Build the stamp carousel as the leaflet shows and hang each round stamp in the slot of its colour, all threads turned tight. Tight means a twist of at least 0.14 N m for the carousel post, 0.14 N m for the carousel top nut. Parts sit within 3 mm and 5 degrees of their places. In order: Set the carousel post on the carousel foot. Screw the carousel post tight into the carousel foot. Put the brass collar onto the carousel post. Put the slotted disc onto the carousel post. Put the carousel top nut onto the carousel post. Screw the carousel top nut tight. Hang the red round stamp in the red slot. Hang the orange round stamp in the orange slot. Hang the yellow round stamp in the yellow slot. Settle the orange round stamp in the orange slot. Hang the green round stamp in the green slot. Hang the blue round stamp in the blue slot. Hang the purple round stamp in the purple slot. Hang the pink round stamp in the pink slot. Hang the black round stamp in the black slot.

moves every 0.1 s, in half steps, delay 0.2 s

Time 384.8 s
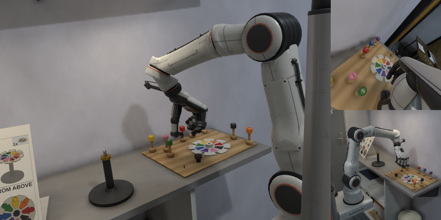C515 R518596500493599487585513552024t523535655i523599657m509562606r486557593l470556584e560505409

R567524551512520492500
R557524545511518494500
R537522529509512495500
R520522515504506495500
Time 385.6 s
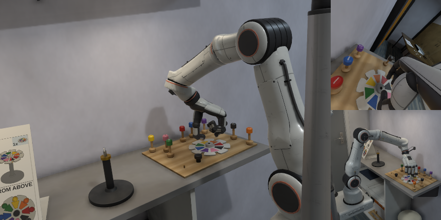C515 R537606516499600499594502534024t523535655i523599657m509562606r486557593l470556584e558507417

hold
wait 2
R499500497
hold
hold
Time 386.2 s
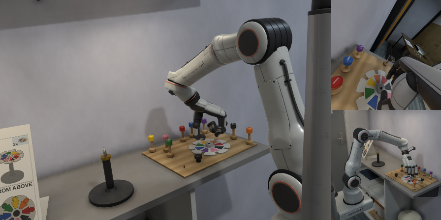C515 R537606516499600500594501534024t523535655i523599657m509562606r486557593l470556584e558507417

hold
R500510500
R498522499
R499532497
R501532498
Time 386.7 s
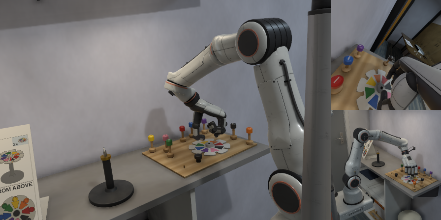C515 R537607516499600499594501534024t523535655i523599657m509562606r486557593l470556584e557507418

R500526500
R501518498
R501514498
R501512498500500500500
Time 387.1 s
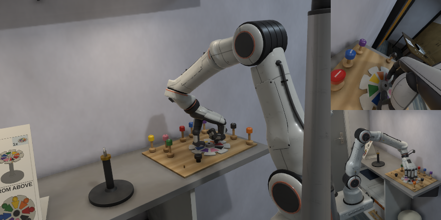C515 R537614516499600499594501534024t523535655i523599657m509562606r486557593l470556584e556508419

Ri500501501
hold
hold
Rt501505500i500497501
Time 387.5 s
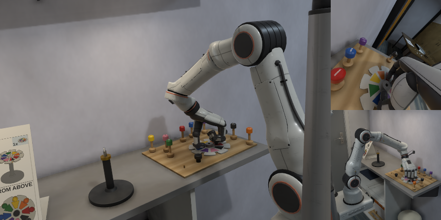C515 R537615516499600500594501534024t523535654i524598655m509562606r486557593l470556584e556508420

hold
Ri500496501
Rt500498500i500497501
Ri500497501
Ri500497502
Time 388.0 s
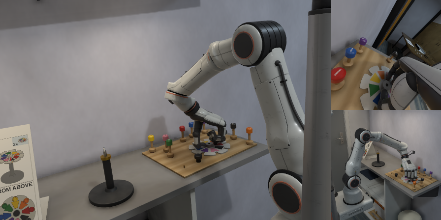C515 R537615516499600500594501534020t524537654i524595655m509562606r486557593l470556584e556508420

Ri500497502
Ri500497502
Ri500497502
Ri500497502
Ri500497502
Ri500497502
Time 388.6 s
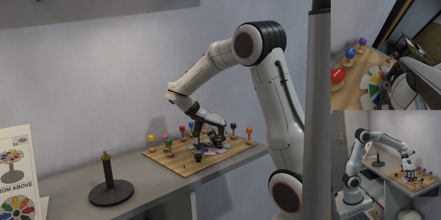C515 R537615516499600500594500534019t523536654i525590655m509562606r486557593l470556584e556508420

Ri500496501
hold
Ri500496501
hold
hold
Ri500496501
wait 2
Ri500496501
hold
Rt501503500i500501500
Rt501506500i500499500m500500499
Rt501508499i501496499m500500496r500501496l500500497
Rt501508499i501494499m500499495r500500496l501500496
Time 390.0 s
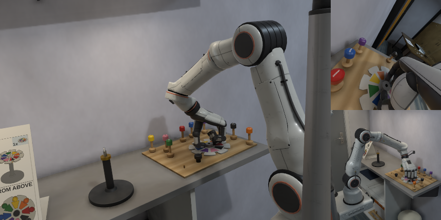C515 R537615516499600500594501534016t524538654i525589655m509562605r486557593l470556584e556508420

R500504500m500500495r500500496l501501496
R500496500m500500495r500500496l501501496
R500482500m500500495r500500496
R500466500t500505498m500500496r499501496l500501497
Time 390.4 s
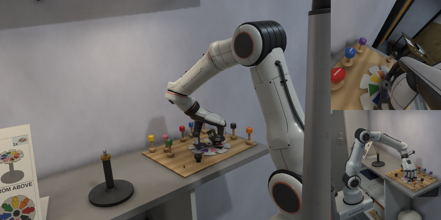C515 R537614516499600500594501534014t524539655i525587656m509562599r486557588l470557579e556508419

R501444498i501496498m500500496r499501496l500501497
R501424498t500503499m500500496r500501496l500501497
R499410497t500504498m500500496r500501497l500501497
R494412493t500505498i500495498m500501497r500501497
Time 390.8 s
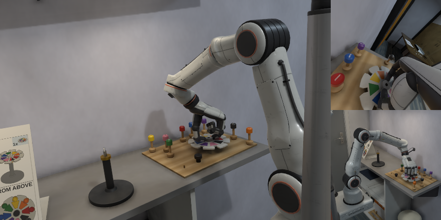C515 R537601516499600500594501534014t524539655i525588656m509562593r486558583l470558575e558507416

R478420480500496500500t500506498m500502498r499502498l500501498
R455430463500492500500m500502498
R437440449500490500500t500507498i501493497r499502499
R426454439498488499500r500502499
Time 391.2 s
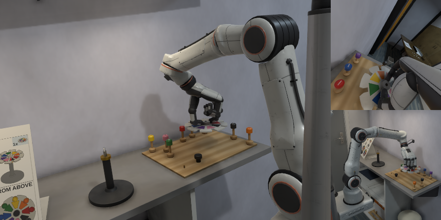C515 R531586512499600500593501537015t524540654i525588656m509564590r486559580l469559573e560505410

R423466436498488499500
R420476432497486501500
R419482432497486501500
R418486433499486502500
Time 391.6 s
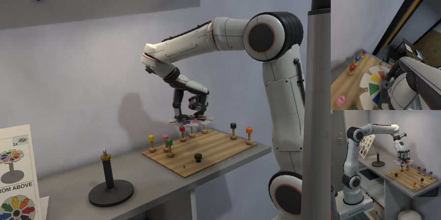C515 R515577498500600500589500546015t524540654i525587656m509564589r486561580l469559572e560504405

R416488433499486502500
R419490432497486501500
R419494432497486503500
R416494433497486503500
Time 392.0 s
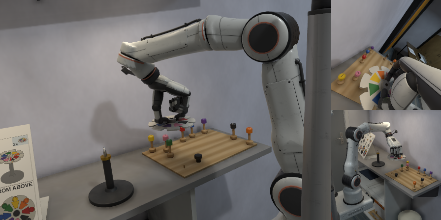C515 R496575483500600501583499555015t524540654i525587656m509564589r486561580l469559572e557505403

R417494431497486501500
R419494432499486502500
R419496432498486504500
R418494433497486503500
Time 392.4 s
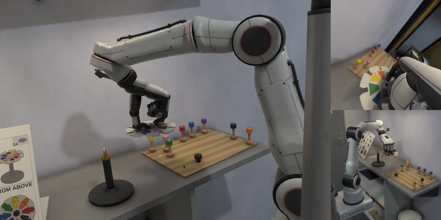C515 R476573467500600501577499564015t524540654i525587656m509564589r486561580l469559572e550506403

R418494433497484501500
R419494432499484502500
R425496437498486504500
R438498447498490504500
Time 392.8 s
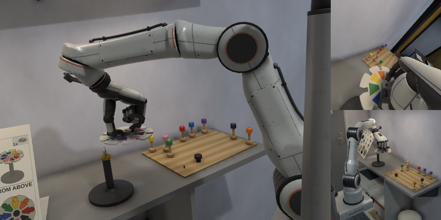C515 R460572454501600500570499572015t524540654i525587656m509564589r486561580l469559572e539509401

R454504460497492503500
R470510474497494501500
R485510489499496502500
hold
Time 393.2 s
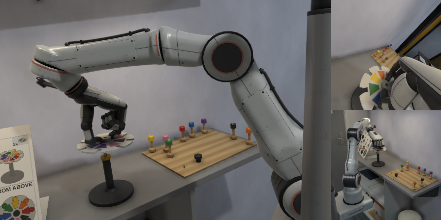C515 R448574444501600499565500576015t524540654i525587656m509564589r486561580l469559572e532513400

hold
hold
hold
R503500499
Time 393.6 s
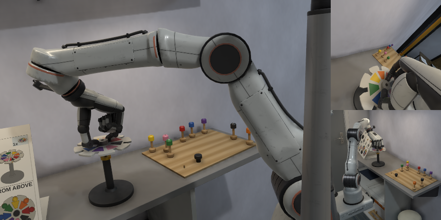C515 R448574444500600499565501576015t524540654i525587656m509564589r486561580l469559572e532513399

R502502501503500497500
R502504501
R503506499
R504506500501500498500
R502506501
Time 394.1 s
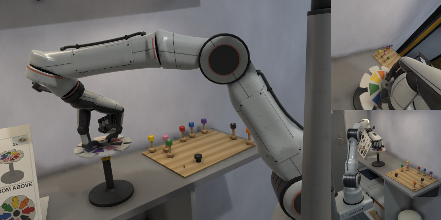C515 R448575445501600501565499576015t524540654i525587656m509564589r486561580l469559572e531513399

R502508501
R503508499
R503508499
R502508501
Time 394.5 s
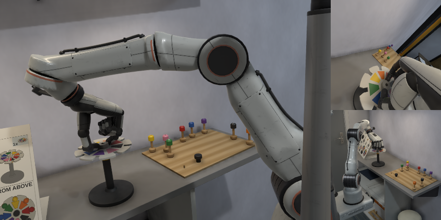C515 R448577445502600501565498576015t524540654i525587656m509564589r486561580l469559572e531513399

R504508502
R503508499
R503504499
hold
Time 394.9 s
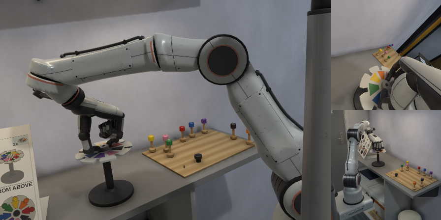C515 R448580445502600501565498576015t524540654i525587656m509564589r486561580l469559572e531513399

hold
hold
hold
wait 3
R504504500
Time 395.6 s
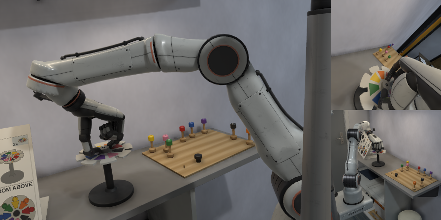C515 R448580445502600501565498576015t524540654i525587656m509564589r486561580l469559572e531513399

R504510500
R502512501
R502510501
hold
R503500499
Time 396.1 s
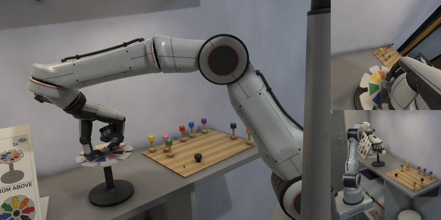C515 R448583445502600501565498576015t524540654i525587656m509564589r486561580l469559572e531513399

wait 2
Rt500503500i500496499
R503500499500498500500t500500501i500499500
R503500499500496500500t500499500i500501500
R503498499t500498500i500502500
R503488499t500497500i500502500
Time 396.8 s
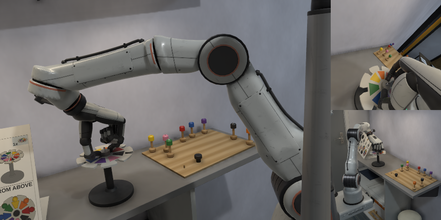C515 R448583445502600501564498577015t524539655i525588656m509564589r486561580l469559572e531513399

R502472501t500497500i500503500
R502454501t499493500i499510499m500499506r500499502l501498503
R504448500t499496500m500499508r500497509l501496505
R504458500t500499500i499506500m500500508r500499507l500499506
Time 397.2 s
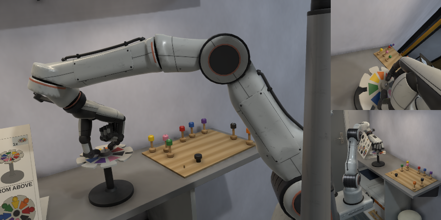C515 R448579445502600501563498577020t524536655i525591656m509564589r486561580l469559572e531513399

R502472501t500501500m500500508r500499504l500499504
R502486501m500499507r500500503
Rm500499506l501500502
Rr500500503l501500502
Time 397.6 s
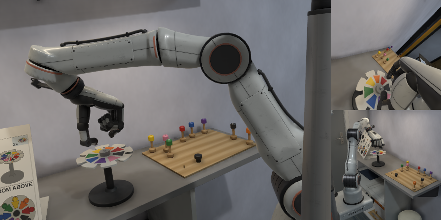C515 R448571445502600501563498577026t524533655i524599656m509562602r486558588l469556579e531513399

Rr500500503l501500502
Ri500500501l500500502
Rt500497505i498505508r500499502l500499502
Rt500485517i497520519r500499502
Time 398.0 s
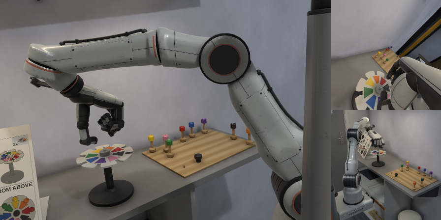C515 R448571445502600501563498577026t523533655i524599656m509562605r486558591l470556581e531513399

Rt501467521i497537519l501499502
Rt500460515i500536511
Rt499468504i502526501
Rt497484498
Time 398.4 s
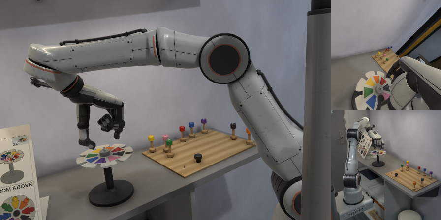C515 R448571445502600501563498577078t524501677i520638678m509562605r486557593l470555584e531513399

Rt498494498i500504499
hold
hold
R504482500500496500500t500507502i500498501
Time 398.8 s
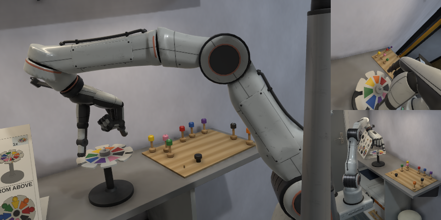C515 R448571445502600501563498577099t521485675i521648676m509562605r486557593l470555584e531513399

R509468504500492500500t500513501i500494501
R521470511501484503500t500516501i500488501
R533484519500474500500t500511500i500488501
R548500525500462500500t500510500i500488500
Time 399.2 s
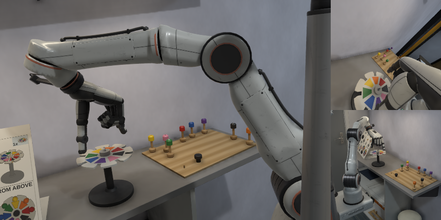C515 R450566446502600501558498582082t522497677i521639678m509562605r486557593l470555584e535511399

R557514529500454500500t500512500i500489500
R564520533499448502500t500512500i500489500
R565524535499446502500t500511500i500489500
R566526533501444503500t500510500i500489500
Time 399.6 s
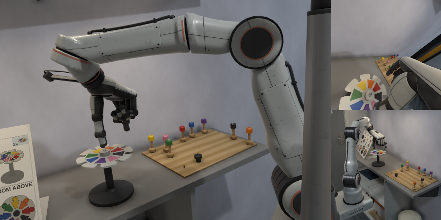C515 R459568451502600501532499595063t522509677i521625678m509562605r486557593l470555584e557504396

R568526534502444501500t500509500i500489500
R567524536502446501500t500509500i500488500
R567524536501446503500t500509500i500488500
R566524533499446502500t500509500i500489500
